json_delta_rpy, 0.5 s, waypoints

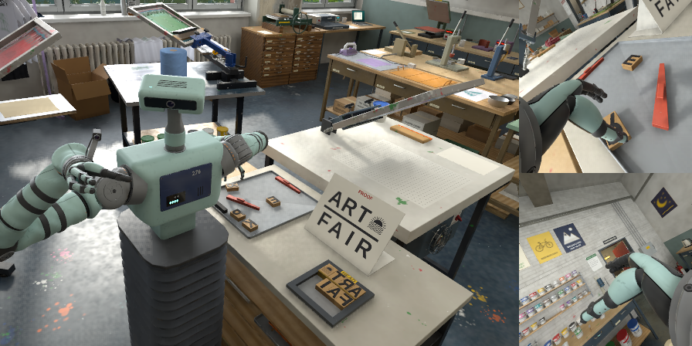R 392 -346 678, 87 48 3, 44 -82 35, 81, tips 13 -10 103, 18 89 104, 3 90 105. L -313 486 73, 30 -12 -95, -38 -93 -1, 71, tips 13 3 105, 18 -81 105, 4 -81 105. Base. Camera 1043 -560 1083, -65 58 -49, 63 77 9

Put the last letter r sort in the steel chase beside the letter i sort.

{"right": {"position": {"x": 0.8, "y": -0.1, "z": -0.4}, "rotation": {"roll": 0.1, "pitch": 0.2, "yaw": 0.0}}, "left": {"position": {"x": -18.0, "y": 2.6, "z": -9.3}, "rotation": {"roll": 0.1, "pitch": 0.6, "yaw": 2.0}, "thumb": {"thumb_x": 0.1, "thumb_y": -0.6, "thumb_z": -0.1}, "index": {"index_x": -0.1, "index_y": -0.2, "index_z": -0.1}, "middle": {"middle_x": 0.0, "middle_y": -0.2, "middle_z": 0.0}}}
